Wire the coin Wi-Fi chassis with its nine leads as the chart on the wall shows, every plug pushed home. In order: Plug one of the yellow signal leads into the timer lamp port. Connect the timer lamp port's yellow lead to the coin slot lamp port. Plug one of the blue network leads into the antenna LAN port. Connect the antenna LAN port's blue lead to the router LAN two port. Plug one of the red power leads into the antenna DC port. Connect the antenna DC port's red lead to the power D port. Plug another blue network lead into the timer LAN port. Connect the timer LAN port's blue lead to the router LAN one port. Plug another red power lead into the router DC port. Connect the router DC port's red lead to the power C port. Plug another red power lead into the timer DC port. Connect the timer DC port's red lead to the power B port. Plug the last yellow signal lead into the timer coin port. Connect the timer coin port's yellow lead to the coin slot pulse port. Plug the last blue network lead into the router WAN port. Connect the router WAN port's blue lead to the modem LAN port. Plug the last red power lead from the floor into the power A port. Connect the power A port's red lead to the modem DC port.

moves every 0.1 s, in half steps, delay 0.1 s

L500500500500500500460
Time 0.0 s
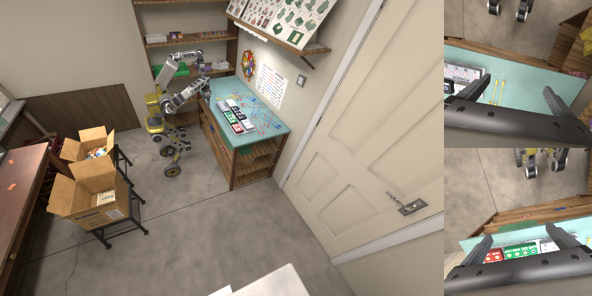C548 R470714577500600500460500592110e427671520 L450704689500600500460500592110e380666697

L500516500500500500460
L500542500500500500460e498518529
L500566500500500500461
L500582500e499530539
L500584500e501534538
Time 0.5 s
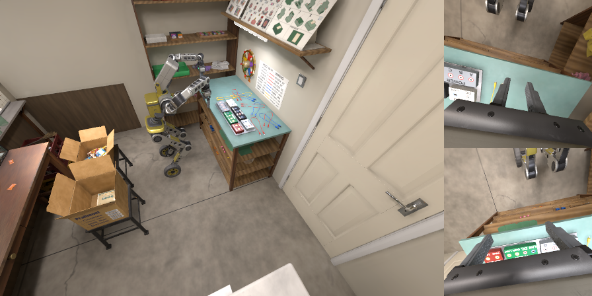C548 R470714577500600500460500592110e427671520 L450715689500600500460500592032e380669702

L500580500
L500556500
L500522500
hold
hold
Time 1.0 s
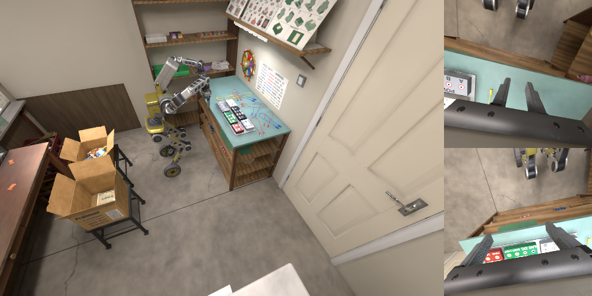C548 R470714577500600500460500592110e427671520 L450729689500600500460500592032e380675708

R500498500
R500490500e500488500 L500490500e500488500
R500474500e500472500 L500472500e500472500
R500458500e500460500 L500458500e499460498
R500450500e499456503 L500450500e499456498
R500450500e499456503 L500450500e499456498
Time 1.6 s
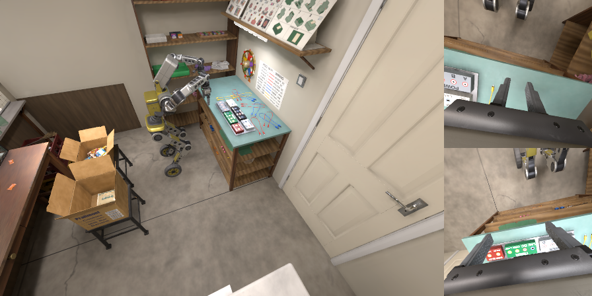C548 R470707577500600500460500592110e427665520 L450722689500600500460500592032e380670708

R500456500e500458500 L500456500e500458500
R500460500e500460500 L500460500e500458500
R500468500e501462497 L500468500e501462502
R500484500e503474497 L500482500e501472504
L500496500
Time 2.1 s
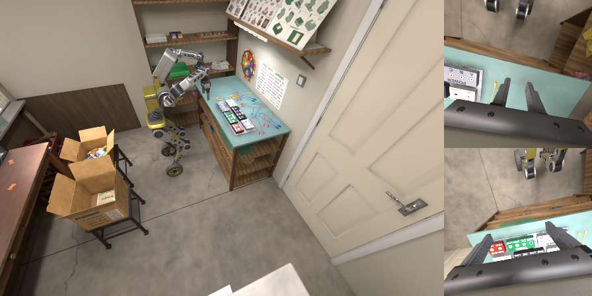C548 R469696577500600500460500592110e427654520 L450711689500600500460500592032e380658708

hold
R500498500
hold
hold
R500500500 B500500494
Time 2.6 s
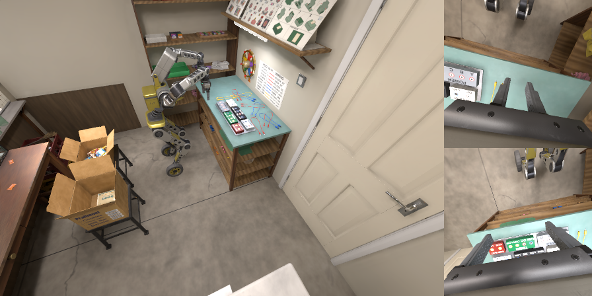C548 R470696577500600500460500592110e427653519 L450711689500600500460500592032e380657708

B500500480
R499500498 B500500463
L501500497 B500500449
L501500497 B500500440
R499500498 L501500497 B500500435
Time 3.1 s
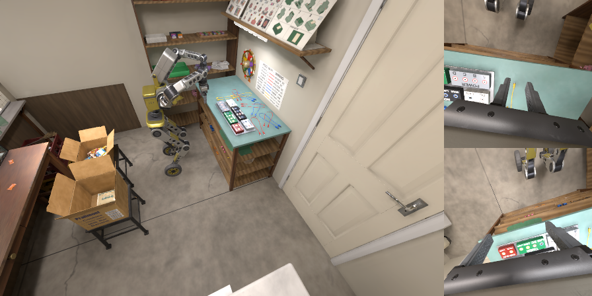C548 R465696563500600500472500596110e418653513 L460711676500600500472500596032e391657705

B500500437
B500500443
B500500455
B500500470
R501500502 L499500503 B501500487
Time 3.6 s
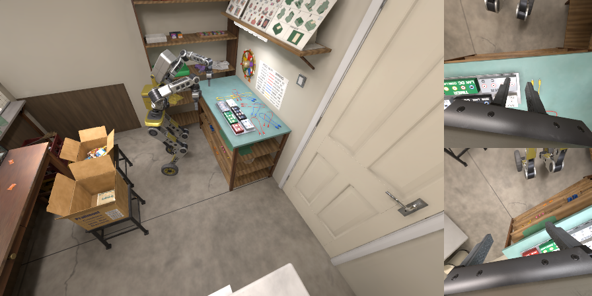C548 R453696540500600501494500600110e394653500 L473711652500600500494500600032e414657694

R501500504 L500500504 B507500498
B518500501
B532500501
B545500500
B554500500
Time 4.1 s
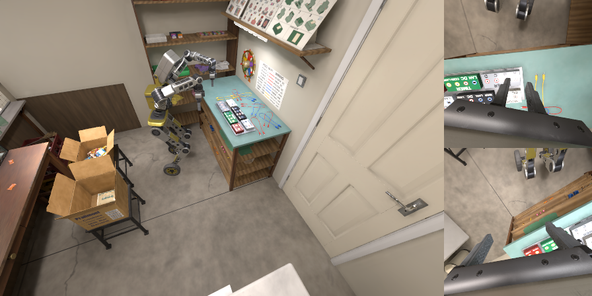C548 R463696541500600500494500600110e401653501 L482711653500600500494500600032e421657694

B558500500
R502500499 B558500500
B555500500
B548500500
B538500500
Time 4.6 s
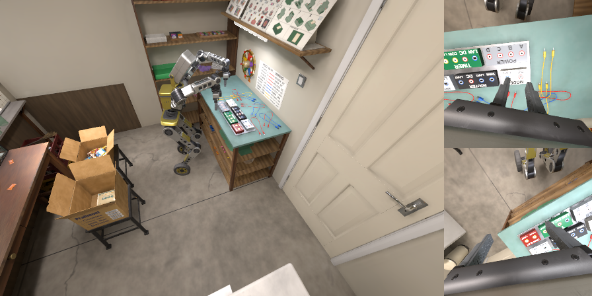C548 R495696543500600500494500600110e432653503 L514711654500600500494500600032e452657696

B525500500
B511500499
B501500494
B498500481
B499500466
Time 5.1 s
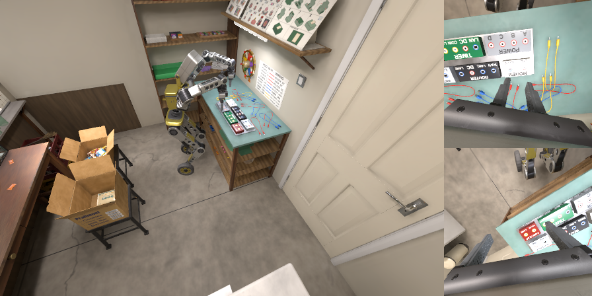C548 R503696542500600500495500600110e444653503 L524711653500600500496500600032e465657696

R501502497 L501500497 B501500452
R499500498 L501500497 B501500442
B501500434
R497500499 L499500498 B500500431
B500500431
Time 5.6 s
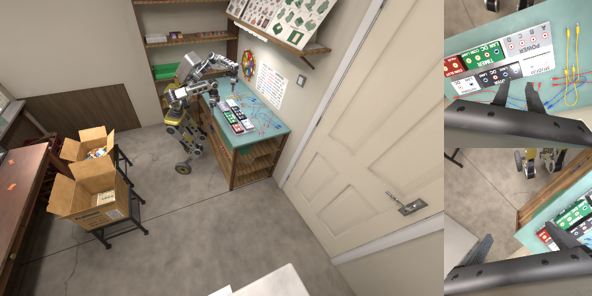C548 R484696521500600500519500598110e416653497 L531711624500600500519500598032e485657679

B500500436
B500500443
B500500454
B500500468
R503498501 L501500502 B500500483
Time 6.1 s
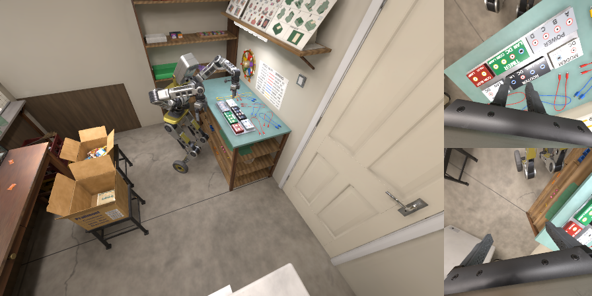C548 R466696508500600500537499593110e397653497 L532711600500600500538500593032e496657664

L501500504
R503500501
hold
hold
hold
L500516517503486507500
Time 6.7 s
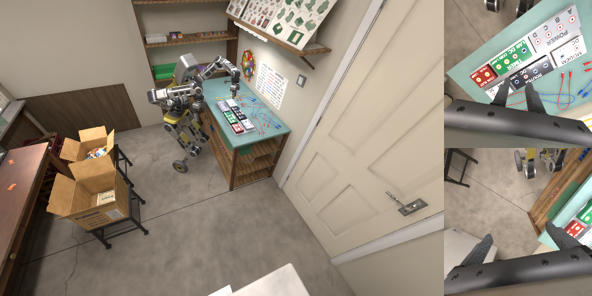C548 R465696507500600500539500592110e394653498 L532711599500600500539500592032e498657662

L501532538506472517500
L504542567506464523500e520536542
L504542590505462524500
L505540607502464523500
L505536611502468523500e499550584
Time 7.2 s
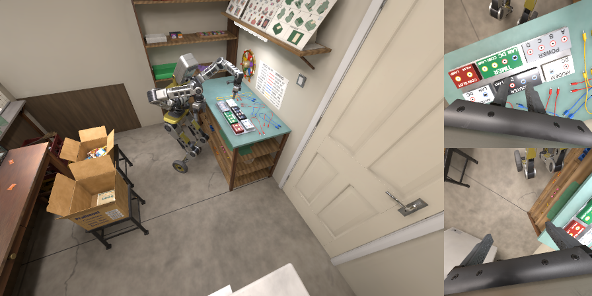C548 R465696507500600500539500592110e394653498 L533720615482598502512500599032e501665676

L506534613501470521500
L508534612501470519500
L506532613498472518500
L508530612498472518500
L508530612498472518500
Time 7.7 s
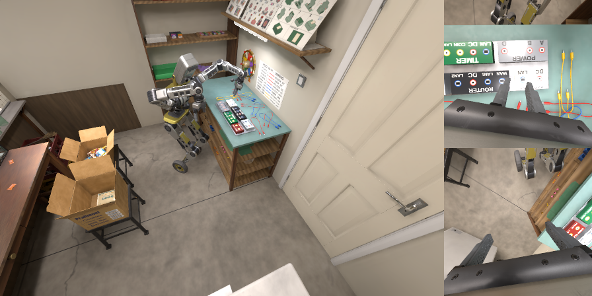C548 R465696507500600500539500592110e394653498 L534728644466594494485501599032e498677693

L507532611496474518500
L507536611494472517500
L506538609494472517500
L507542606494470517500
L507548600492468518500
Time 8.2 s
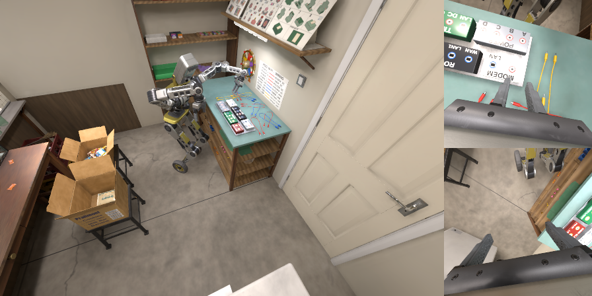C548 R465696507500600500539500592110e394653498 L536739678453585476456501590032e492690706

L505564577490466519500
L506576551489468517500e519548487
L505572526492478512500e518548485
L502560510496490506500
L501536502500496500500
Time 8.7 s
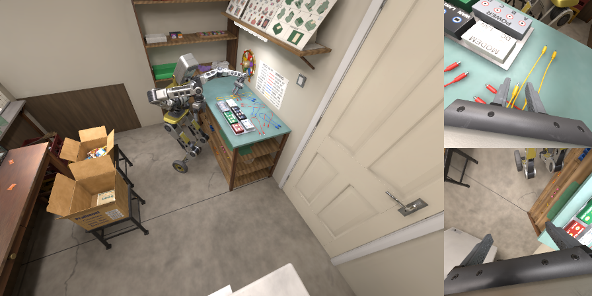C548 R465696507500600500539500592110e394653498 L538755693450575456434500576032e495700704

hold
L500500500500500500500
hold
hold
L503516501500500500492
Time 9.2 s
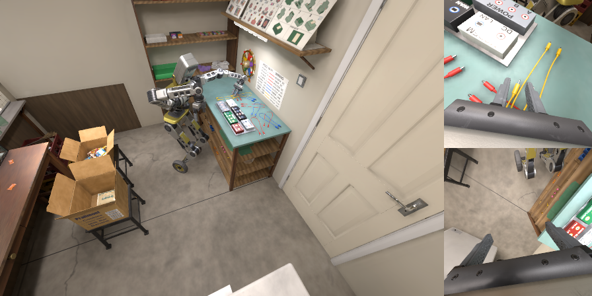C548 R465696507500600500539500592110e394653498 L538760693450574455433500574032e496702703

L503530503
L503532501
L502528499
L502518499
L503508497
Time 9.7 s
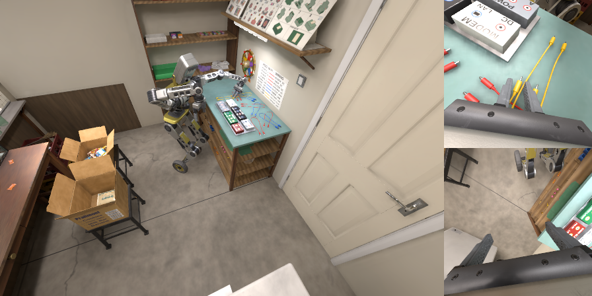C548 R465696507500600500539500592110e394653498 L538766694450574455433500574024e498706701

L506502493
L510500488
L510500488
L509500490
L506504493
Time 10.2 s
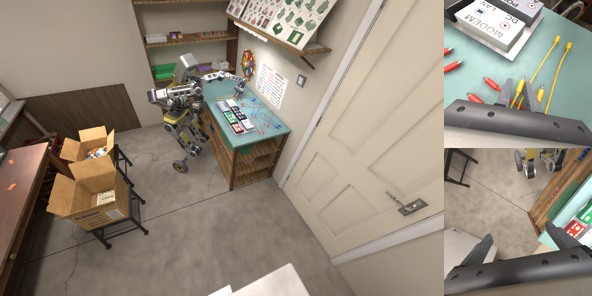C548 R465696507500600500539500592110e394653498 L540767692450574455433500574024e500707699

L503508497
L500508500
hold
hold
L500500500502500499476
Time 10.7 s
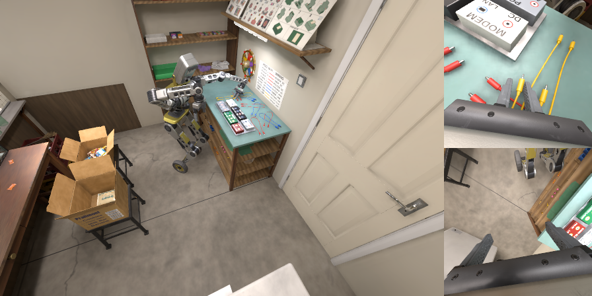C548 R465696507500600500539500592110e394653498 L541769691450574455433500574024e501708697

hold
hold
hold
hold
hold
L502468499498496501500
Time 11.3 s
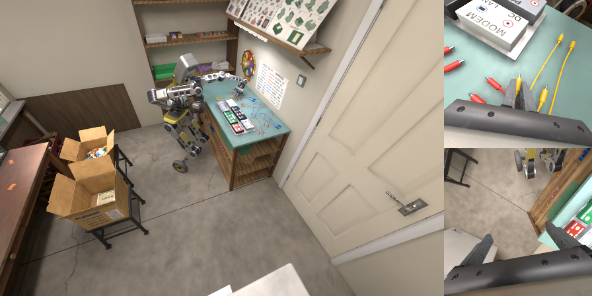C548 R465696507500600500539500592110e394653498 L541769691450575456433500574010e501707698

L507432495496490501500
L515408484491472505500
L524398472487456511500
L535396463483446513500
L545396454480442510500
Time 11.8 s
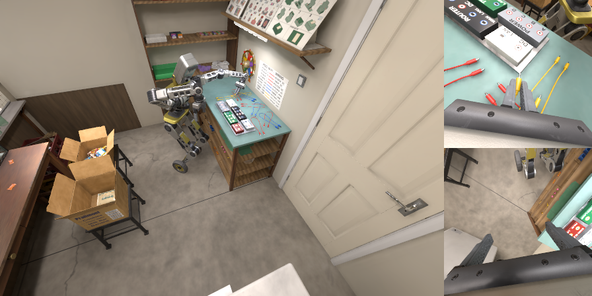C548 R465696507500600500539500592110e394653498 L544750687458570442420500559010e498701701

L553398446479440508500e470472528
L559400442481440507500
L562400438480442503500
L566402437479442501500
L567404439478442499500
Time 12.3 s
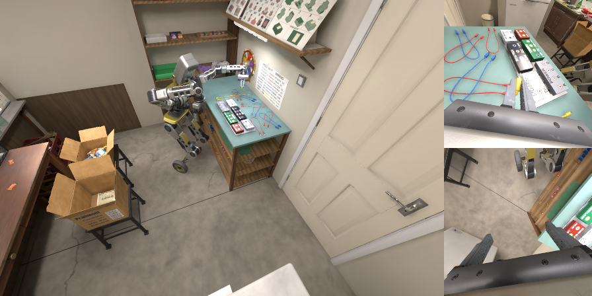C548 R465696507500600500539500592110e394653498 L559722672494555417400500508010e491695708

L567404439480442497500
L568402441481442494500
L568402441482442492500
L565402444483442489500e492476501
L558402451484440487500
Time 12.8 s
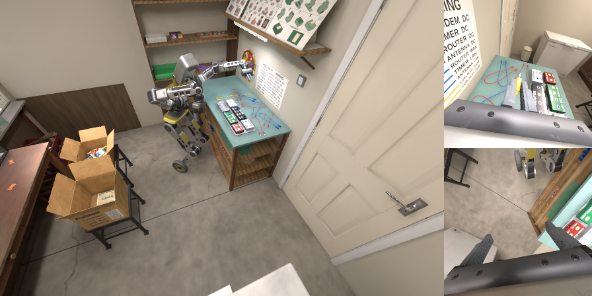C548 R465696507500600500539500592110e394653498 L577695655541538417411499455010e486693712

L547406461486444486500
L538412471489448487500
L530418478491452486500
L523424483491456486500
L519428487493458486500e507452472
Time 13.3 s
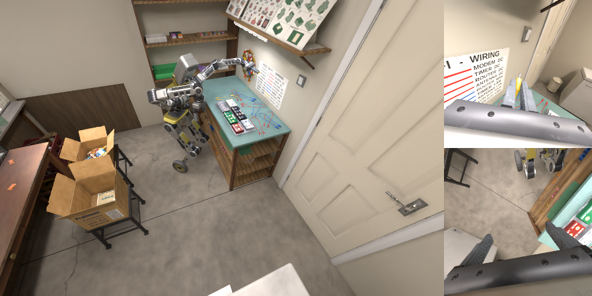C548 R465696507500600500539500592110e394653498 L589670646581522445444500417010e485681709

L515422490494454485500e519464465
L516414492494448483500e529466451
L512404498493444481500
L508398504497442480500
L503396507499440479500
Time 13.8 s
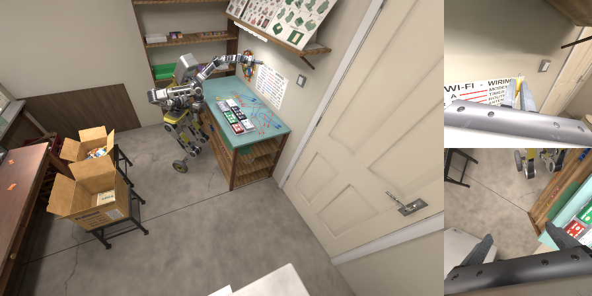C548 R465696507500600500539500592110e394653498 L593644643600505491491500400010e491666693

L498404507501442480500
L498418505502450482500
L498434505503460486500e507464416
L500456504504472492500e502476437
L499478503502486495500
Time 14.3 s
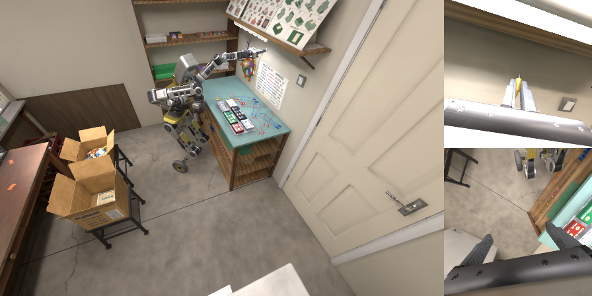C548 R465696507500600500539500592110e394653498 L593623644594489533533499406010e494656673

hold
hold
hold
hold
hold
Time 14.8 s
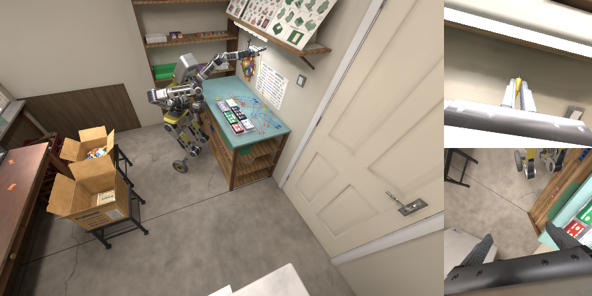C548 R465696507500600500539500592110e394653498 L593620644591487539539499408010e494655669

hold
hold
hold
hold
hold
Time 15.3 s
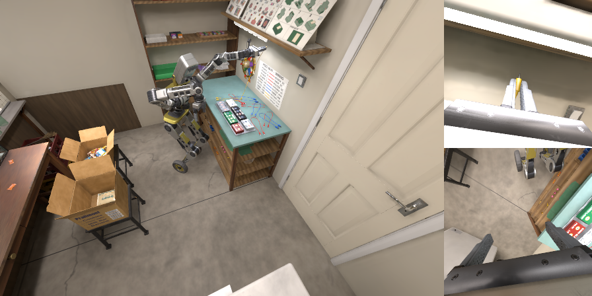C548 R465696507500600500539500592110e394653498 L593620644591487539539500408010e494655669

hold
hold
hold
hold
hold
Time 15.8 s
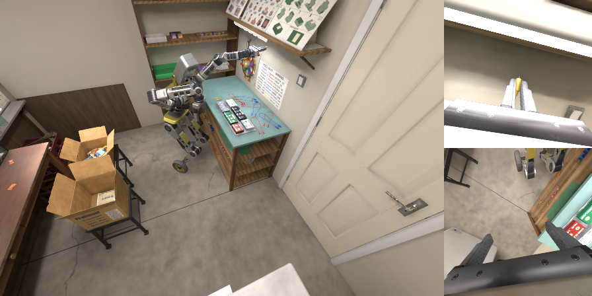C548 R465696507500600500539500592110e394653498 L593620644591487539539500408010e494655669

hold
hold
hold
hold
hold
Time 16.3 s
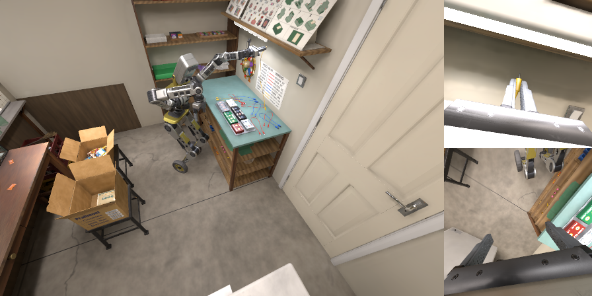C548 R465696507500600500539500592110e394653498 L593620644591487539539500408010e494655669

hold
hold
hold
hold
hold
